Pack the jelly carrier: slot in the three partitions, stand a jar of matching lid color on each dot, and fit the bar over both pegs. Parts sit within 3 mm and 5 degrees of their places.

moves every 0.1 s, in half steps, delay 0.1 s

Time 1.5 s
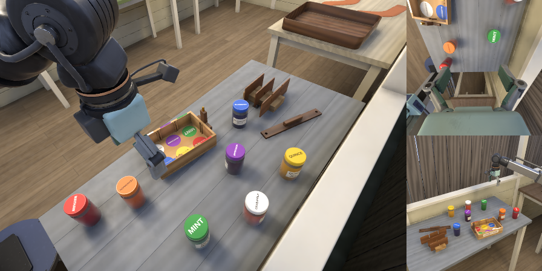C549 R468574304500600500575500434096e445524305

hold
B502500500
B508500500
B517500500
B526499500
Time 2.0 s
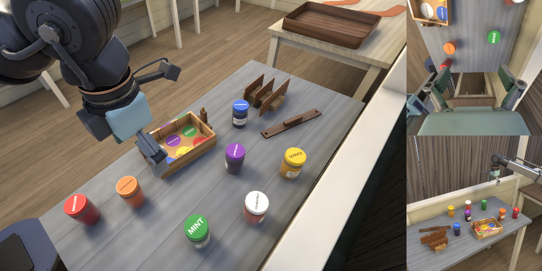C549 R470573306500600500575500434096e447524308

B534499500
B541500500
B547500500
B553499500
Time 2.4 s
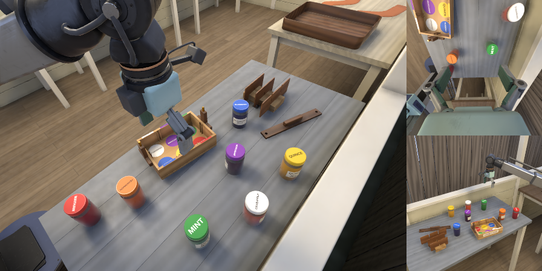C549 R482573319500600500575500434096e458524321

B558499500
B562499500
B566499500
B568499500
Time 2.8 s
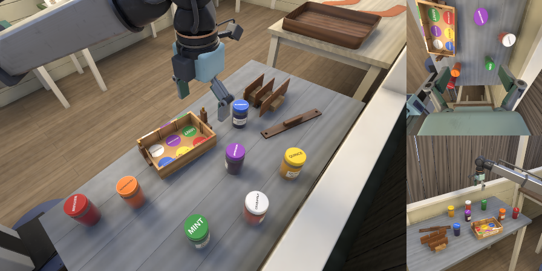C549 R501574339500600500575500434096e477524341

B570499500
B570499500
B569499500
B567499500
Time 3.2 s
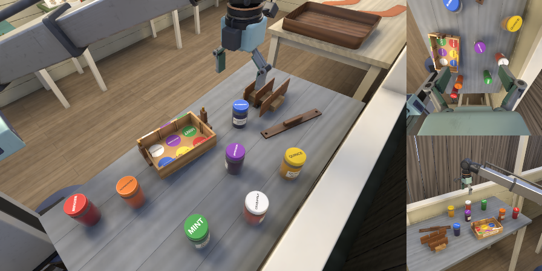C549 R521574362500600500575500434096e497524364

B565499500
B561499500
B556499500
B551499500
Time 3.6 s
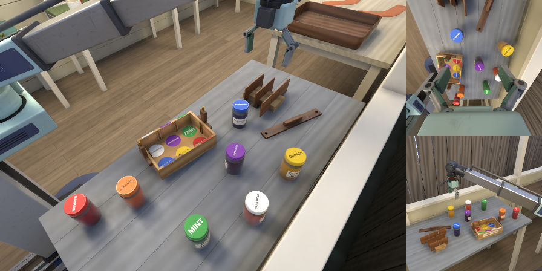C549 R540574382500600500575500434096e516524384

B545499500
B538500500
B530500500
B522499500
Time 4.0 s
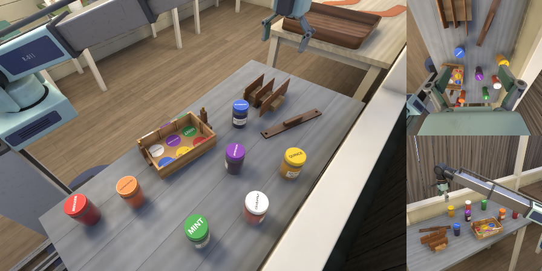C549 R551574395500600500575500434096e527524396

B514500500
hold
hold
hold
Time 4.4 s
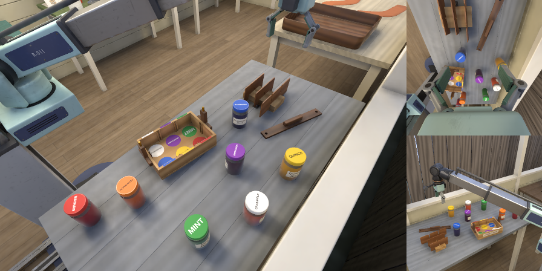C549 R554574398500600500575500434096e530524399

hold
hold
hold
R508508526500500500460
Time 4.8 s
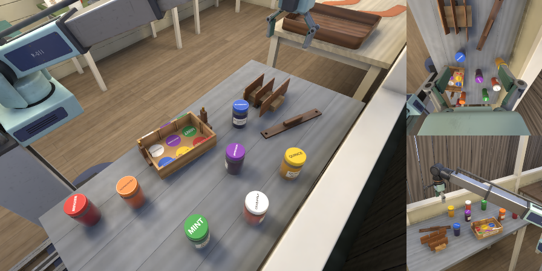C549 R553574398500600500575500434096e530524399

R515522554500500500460
R520550570500500500460
R520576570500500500460
R516598556500500500460
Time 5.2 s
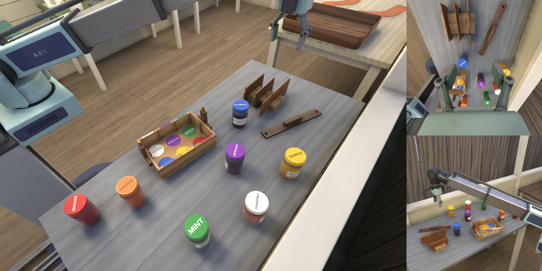C549 R556581408500600500575500434051e532531408

R512610544500502500476
R508616530
R505618521
R504620514
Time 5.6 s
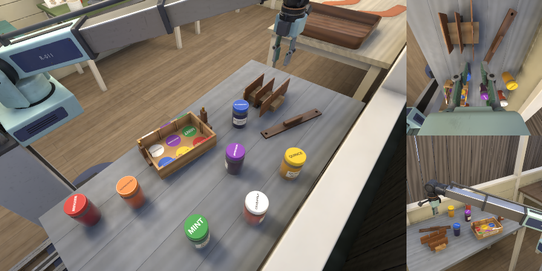C549 R558601414500600500574500433028e534549414

R502618511
R502608507
R501590504
R499558502
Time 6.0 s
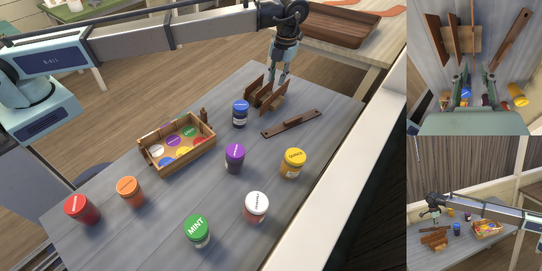C549 R559621416500600500574500433028e534566415

hold
hold
hold
R512506513
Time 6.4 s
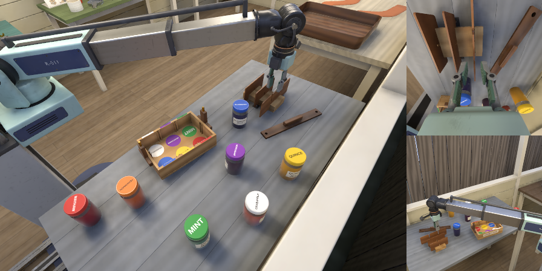C549 R559624416500600500574500433028e534569415

R525514526
R529534531500502500500
R523552525
R512554513
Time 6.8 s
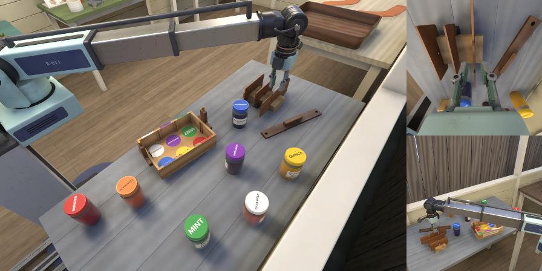C549 R563629421500600500574500433028e538574420

R506546506
R501526503
hold
R500504500
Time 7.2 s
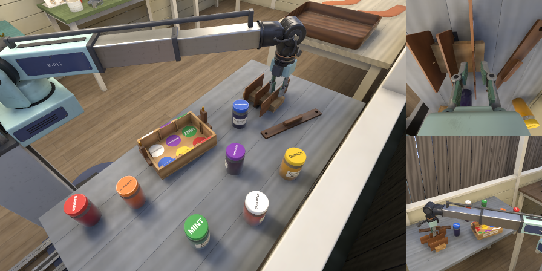C549 R564635421500600500574500432028e539579420

hold
hold
R500500500500500500472
hold
hold
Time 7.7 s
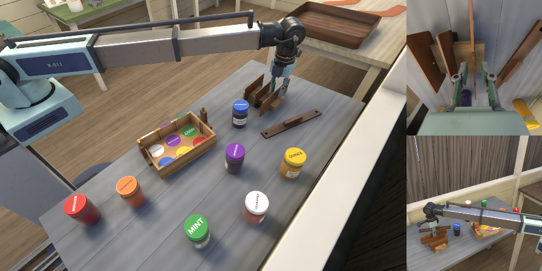C549 R564635421500600500574500433014e539579420

hold
hold
hold
R500488500
R500464500
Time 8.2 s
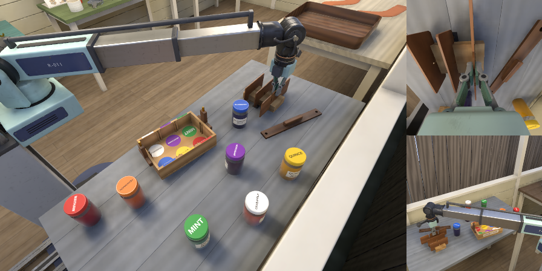C549 R564635421500600500574500433003e539579420

R497434497
R491404495500502500500
R476390485
R455390476500504500500
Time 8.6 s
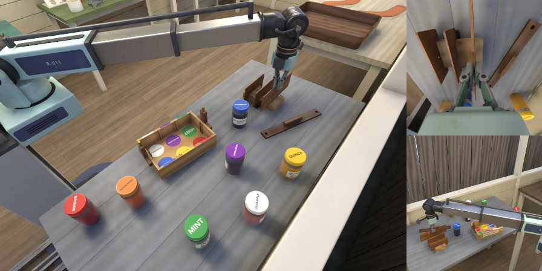C549 R563623421500600500573500432003e537566419

R432404464500506500500
R416420454500506500500
R404440448499506502500
R395456442499506502500
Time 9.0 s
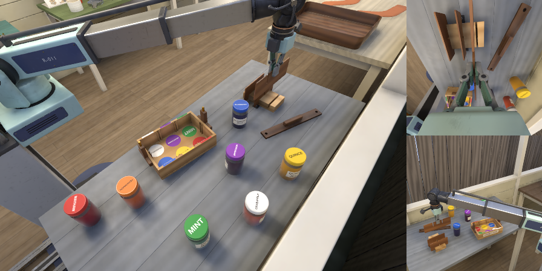C549 R551606414501600500571500430003e524553413

R392468439499506502500
R388478438500506500500
R388486440500506500500
R386492437500506500500
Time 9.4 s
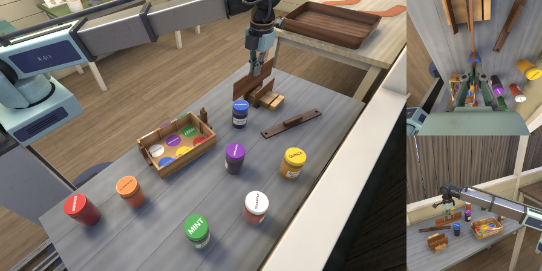C549 R531601403500600500569500427003e504549403

R386496437499506502500
R388500438499506502500
R388500438500506500500
R388500438500506500500
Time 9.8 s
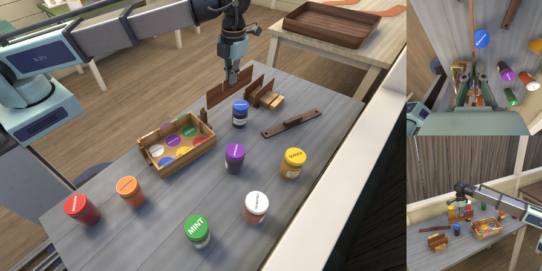C549 R511600392500600500566500425003e484549393

R386500437500506500500
R386502439499506502500
R386502437499506502500
R388504438499506502500
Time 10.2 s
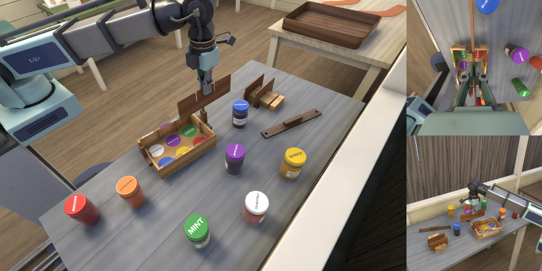C549 R491600381500600500563500422003e464550384

R393506442
R404510448500504500500
R428510462
R463506479
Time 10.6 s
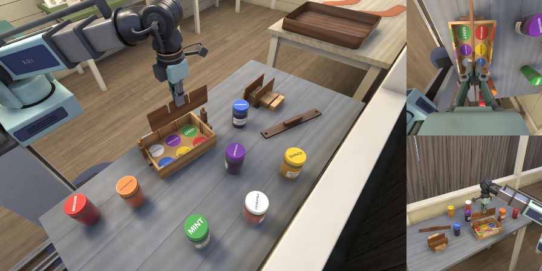C549 R472602371500600501561500421003e447552377

R487502494
hold
hold
R500528500
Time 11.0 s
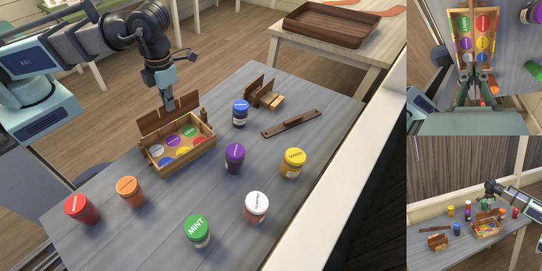C549 R469602369500600500560500420003e446552376

R500558500
R500584500497502501500
R500592500
R500578500
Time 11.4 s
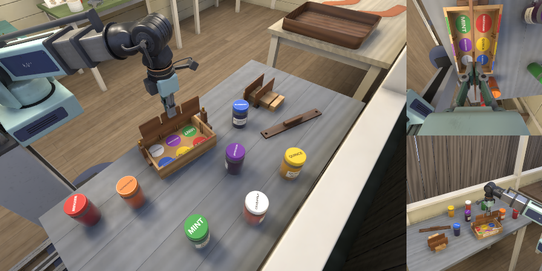C549 R469612369499600500560500420003e446563376

R500558500
R500542500
R500538500
R500548500
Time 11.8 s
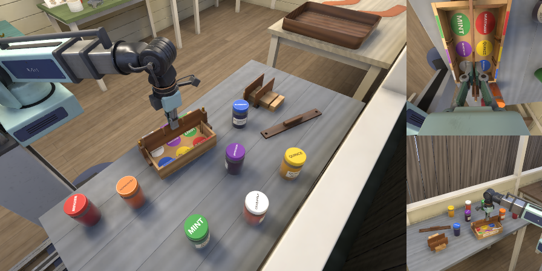C549 R469623369499600499560500420003e446571377

R500556500
R500556500
R500544500
R500526500
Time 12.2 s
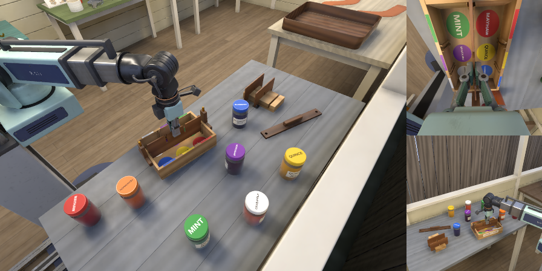C549 R469633369499600499560500420003e446578377

R500512500
hold
R500502500500500500500
hold
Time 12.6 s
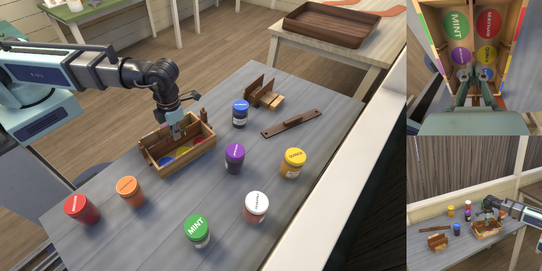C549 R469635369500600500560500420003e445579377

R500502500500500500522
hold
hold
hold
R500492500
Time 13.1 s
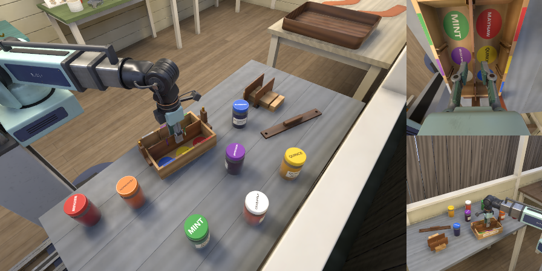C549 R469635369500600500560500420028e445580377

R500464500
R505432504
R523410521500498500500
R545406541500496500500
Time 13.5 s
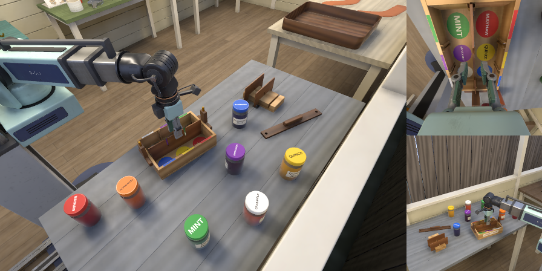C549 R470626370500600499560500420028e446572377

R571422565500494500500
R587442579500492500500
R599464587502492501500
R602476590502492501500
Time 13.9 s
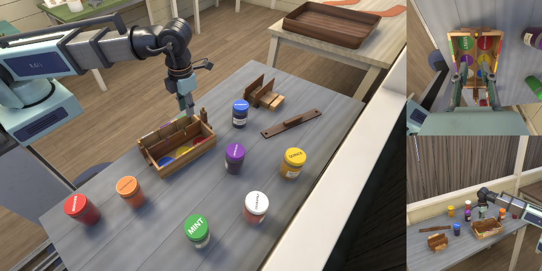C549 R484614383500600499563499423028e460562388

R602486590502492501500
R601492592500492500500
R601496592500492500500
R601498592501494498500
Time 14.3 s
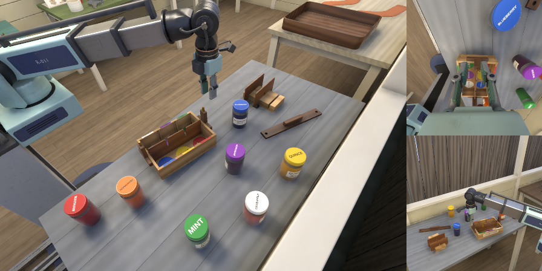C549 R502612399499600499567500426028e478559401

R601502592501494498500
R602506590501492498500
R602510590502492501500
R602514590502492501500
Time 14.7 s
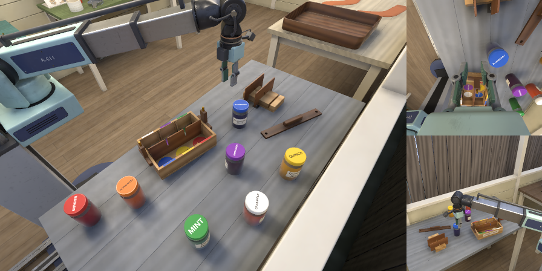C549 R521613416500600499570500429028e496560415

R600524590502492501500
R595534586501492498500
R579550572
R556560551501496498500
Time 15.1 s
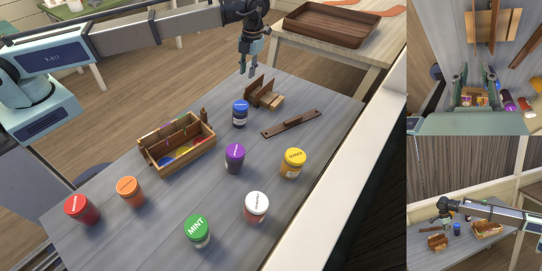C549 R538618431500600500574500432028e513564428

R532548530
hold
hold
hold
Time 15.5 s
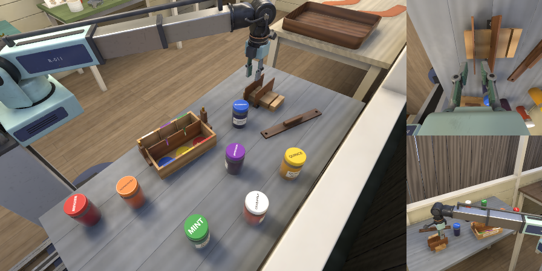C549 R542624435500600500574500433028e517570432

R498526499
R499550497
R499562497
R500554500
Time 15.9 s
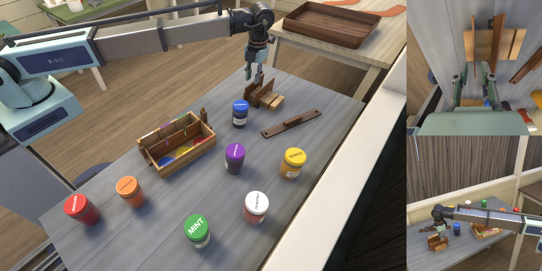C549 R541631434500600500574500433028e517575431

R500534500
R500516500
R500504500
hold
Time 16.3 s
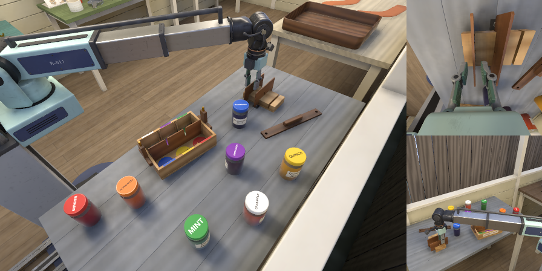C549 R541635434500600500574500433028e517579431

hold
R500500500500500500472
hold
hold
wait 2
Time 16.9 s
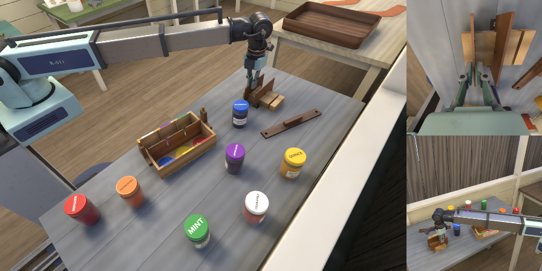C549 R541635434500600500574500433003e517579431

hold
R500486500
R500462500
R498430499500506500500
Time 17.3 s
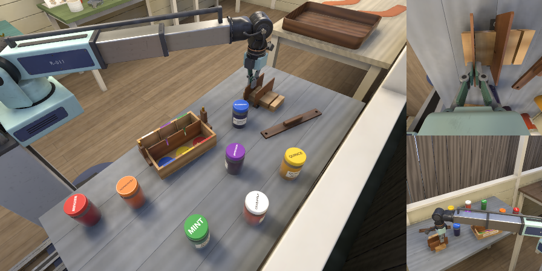C549 R541633434500600500574500433003e517577431

R495400496500514500500
R482386485500530500500
R461386467500548500500
R437402449500562500500
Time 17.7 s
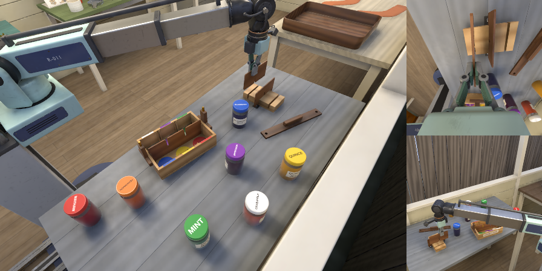C549 R538614432500600500562500422003e514561429

R419424434500570500500
R409444426499572502500
R402460422499572502500
R399472418499572502500
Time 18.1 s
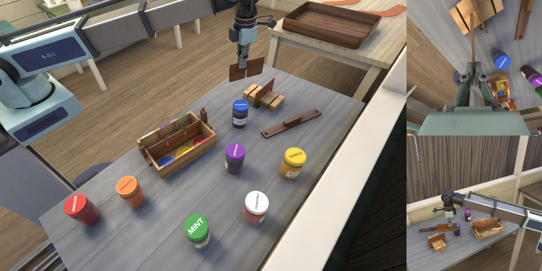C549 R523603419500600500523500403003e499551418

R395482417500572500500
R395490417500572500500
R396496415500572500500
R396496415499572502500
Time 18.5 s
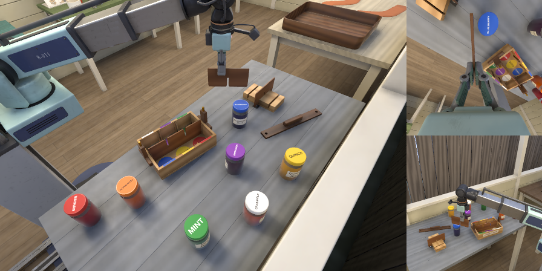C549 R505600404500600500479500402003e480549405

R396498415499574502500
R396500415499574502500
R396502415498572499500
R400506421498564499500
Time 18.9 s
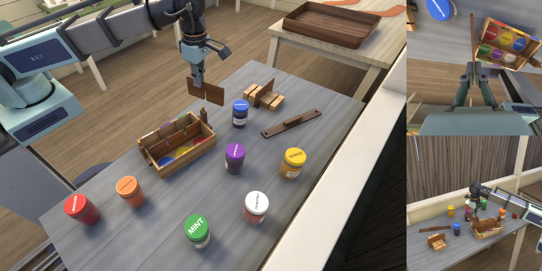C549 R486600389500600500438500422003e462550392

R412512431500552500500
R435514450499534502500
R466508471499518502500
hold
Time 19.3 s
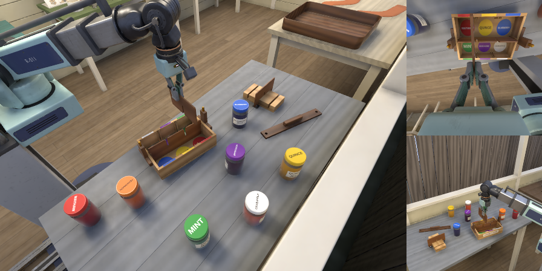C549 R473602379500600500420500439003e450552384

R499500497
hold
hold
R500530500
R499560502
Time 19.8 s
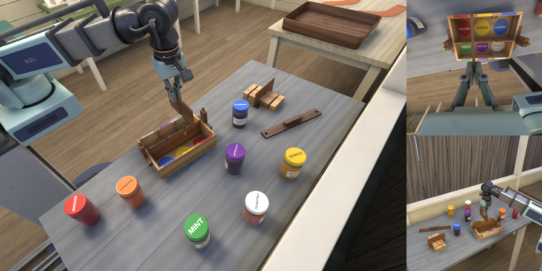C549 R473602379500600500420500440003e450553384

R499578502
R500576500
R500564500
R500554500
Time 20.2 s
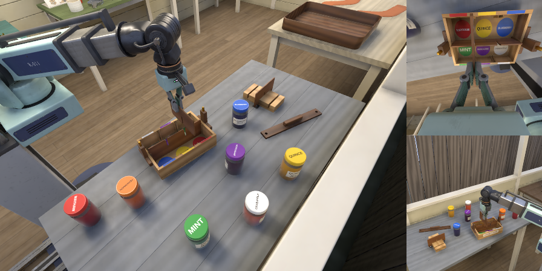C549 R473615379500600500420500440003e449564384

R500548500
R500546500
R500556500
R500562500
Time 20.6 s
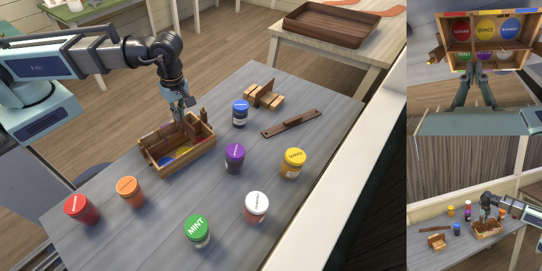C549 R473624379500600500420500440003e449572384

R500560500
R500548500
R500528500
hold
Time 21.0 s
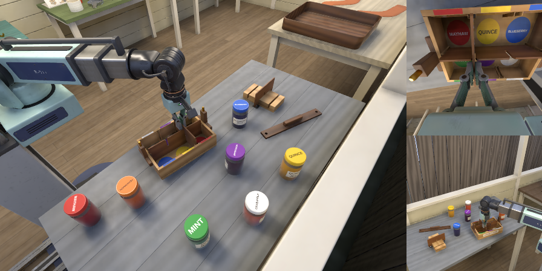C549 R473634379500600500420500440003e449579384

hold
hold
R500502500500500500522
hold
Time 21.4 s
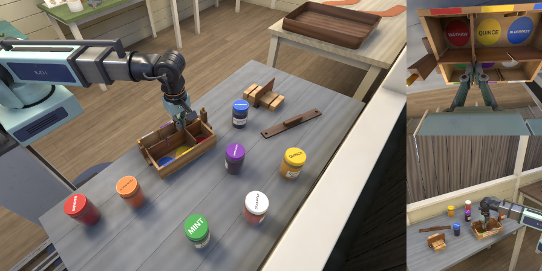C549 R473635379500600500420500440003e449579384

hold
hold
hold
hold
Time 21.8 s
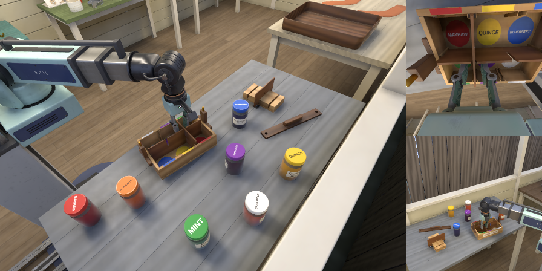C549 R473635379500600500420500440028e449580384

R500482500
R500452500
R508420507500506500500
R526402517500518500500
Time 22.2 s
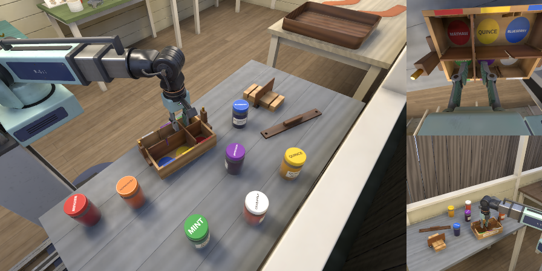C549 R473628379500600500420500441028e449574384

R550406532500532500500
R577424548500542500500
R594448560500548500500
R605468568500548500500
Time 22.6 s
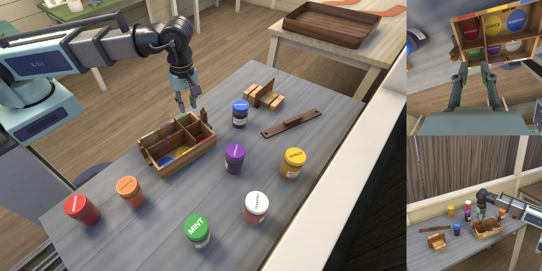C549 R485614387500600500408500460028e461561390

R607484569500548500500
R609494570500548500500
R609498570500550500500
R609500570500550500500
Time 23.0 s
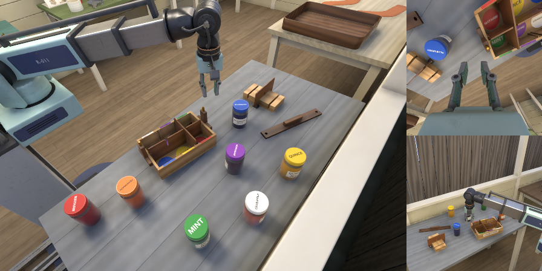C549 R504612399499600499401499489028e480559401

R609500570501548498500
R609502570501548498500
R609504572501548498500
R609506570500548500500
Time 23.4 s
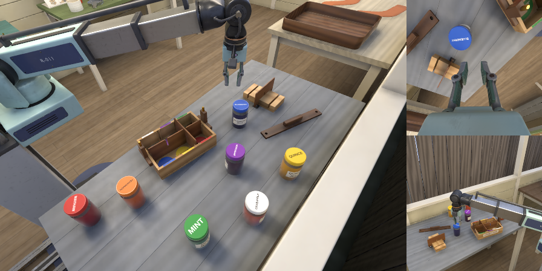C549 R524612412500600500402500519028e499559412

R609508570500548500500
R609512570501550498500
R607520571501550498500
R604530568501548498500
